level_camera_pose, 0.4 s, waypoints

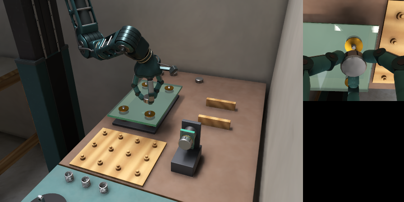R -24 488 859, 0 100 0, -77 0 -64, 32, tips 0 -24 151, 21 12 152, -22 13 152. Base. Camera 619, -2 51 86, 100 3 0
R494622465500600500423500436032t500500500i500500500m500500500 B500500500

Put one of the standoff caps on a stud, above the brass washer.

R494631465501600496423498436018t500514493i478490489m522490489
